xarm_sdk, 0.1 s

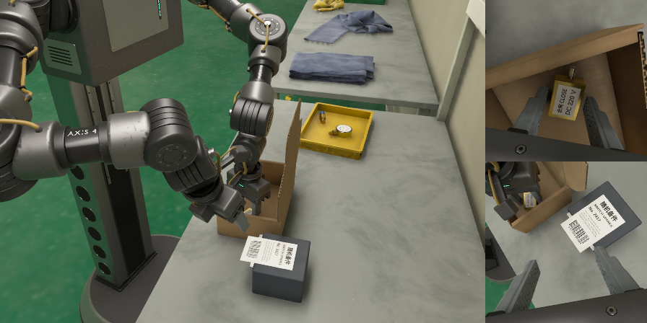R 524 -251 199, 6 46 -88, 99 -14 -1, 69. L 467 -58 33, 0 0 -100, -96 29 0, 46. Base. Camera 841 -770 750, -40 72 -57, 88 48 0
right.set_servo_cartesian([523.7, -250.9, 198.7, -179.6, -27.8, 81.5])
right.set_gripper_position(535)
left.set_servo_cartesian([466.9, -57.8, 33.3, -180.0, -0.1, -106.8])
left.set_gripper_position(352)
base.move(0.0, 0.0, 0.0)

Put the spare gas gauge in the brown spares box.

right.set_servo_cartesian([523.6, -250.8, 198.9, -179.6, -27.7, 81.5])
left.set_servo_cartesian([465.9, -54.1, 81.8, -180.1, 0.0, -106.8])
base.move(0.1, 0.0, 0.0)
